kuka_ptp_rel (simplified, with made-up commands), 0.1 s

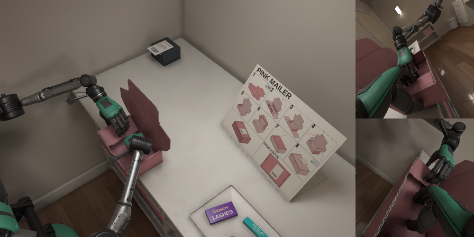R joints 65 29 -54 84 79 -69 -47, 568 -42 818, 12 0 -99, 11 99 1, 52, tips 14 13 124, 20 81 125, 4 79 125, -13 80 122, -27 82 110. L joints 58 35 -40 82 97 -73 -58, 559 87 856, 2 -29 -96, -10 95 -29, 55, tips 15 -13 124, 21 -83 125, 4 -83 125, -12 -81 122, -28 -84 110. Torso joints 191. Base. Camera 288 -713 1820, 39 54 -75, 79 -61 -2

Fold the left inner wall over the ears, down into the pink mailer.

R: GRIP(37.5)
L: PTP_REL {A1 1.21, A2 -0.42, A3 -1.40, A4 -0.40, A5 -1.85, A6 -0.88, A7 1.35}
L: GRIP(47.7)
